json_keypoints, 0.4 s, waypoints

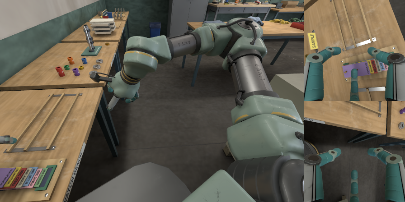R 485 -130 140, 50 24 -84, 60 -79 13, 72, tips 0 -44 146, 38 22 147, -38 22 146. L 485 228 141, 54 -12 -84, -30 -95 -6, 71, tips 0 44 146, 38 -22 147, -37 -22 146. Base. Camera 96 -44 466, 63 -40 -67, -53 -85 0
{"right": {"points": [425.2, -158.1, 240.4, 457.0, -93.7, 134.0, 512.2, -165.6, 146.3], "thumb": [0.0, -43.8, 146.4], "index": [37.9, 21.8, 146.7], "middle": [-37.9, 22.0, 146.4]}, "left": {"points": [420.8, 242.3, 241.6, 471.7, 184.8, 138.7, 498.7, 271.8, 143.9], "thumb": [0.0, 43.9, 146.4], "index": [38.1, -21.9, 146.7], "middle": [-37.3, -21.5, 146.4]}, "base": [0.0, 0.0, 0.000]}

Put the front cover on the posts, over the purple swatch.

{"right": {"points": [425.2, -158.3, 240.4, 456.9, -93.8, 134.0, 512.3, -166.0, 146.3], "thumb": [0.0, -44.3, 146.5], "index": [38.4, 21.5, 146.7], "middle": [-37.8, 21.5, 146.5]}, "left": {"points": [396.6, 293.5, 236.4, 449.1, 243.4, 130.4, 467.3, 333.2, 136.7], "thumb": [0.0, 43.5, 146.5], "index": [38.3, -22.2, 146.8], "middle": [-37.7, -21.6, 146.5]}, "base": [0.0, 0.1, 0.000]}
